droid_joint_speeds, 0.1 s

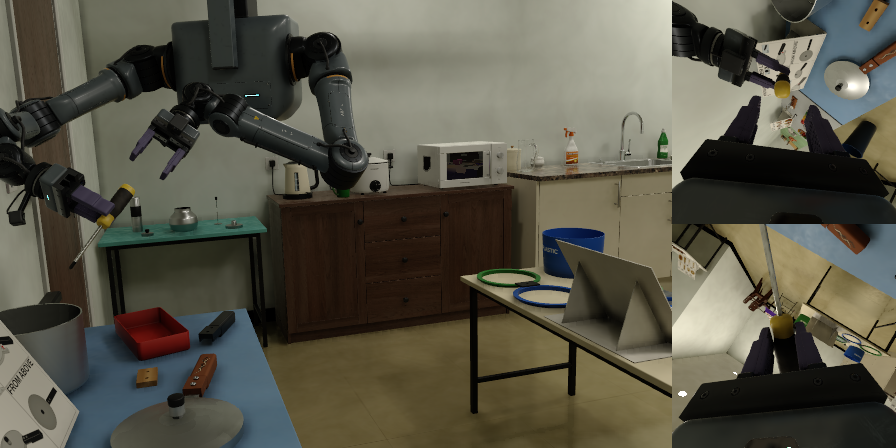R joints 59 36 -60 68 -65 30 -24, 578 -105 354, -1 88 -48, -66 -37 -66, 31. L joints 35 16 -62 125 -6 -90 106, 462 -59 440, 76 -26 -60, -22 77 -60, 60. Torso joints 629. Base. Camera 1639 497 513, -97 -14 -17, -14 99 -4

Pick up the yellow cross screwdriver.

[0.01, -0.02, -0.01, -0.02, 0.00, 0.00, -0.01, 1.00, -0.01, 0.00, 0.02, 0.00, 0.00, 0.01, -0.02, 0.36, 0.000, -0.003, 0.006, -0.18]
